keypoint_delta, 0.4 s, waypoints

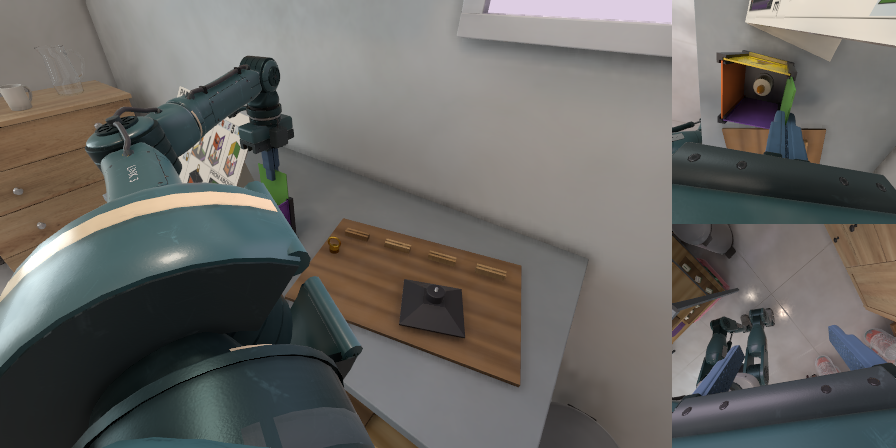R 372 186 -297, 0 100 0, 44 0 -90, 110. L -143 355 662, 0 100 -1, 61 0 79, 1. Base. Head 64 37. Camera 1329, 0 60 80, 100 0 0

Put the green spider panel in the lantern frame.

R500500500 L500553499498501497504501504 B500500500 E499500
